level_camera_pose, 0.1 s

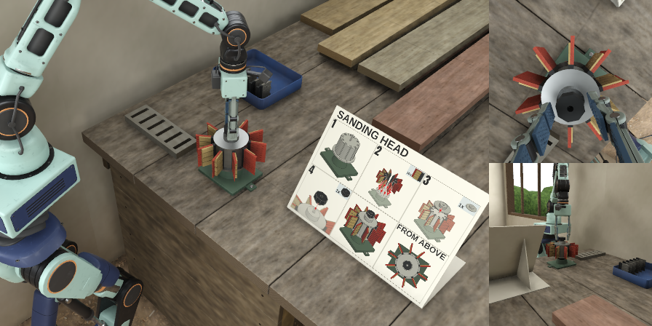R -8 932 1156, -1 100 1, 13 1 -99, 52. Base. Camera 1105, 2 68 74, 100 -3 0
R498733539499600501513501401052 B500500500

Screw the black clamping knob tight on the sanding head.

R498733539498600501557502418052
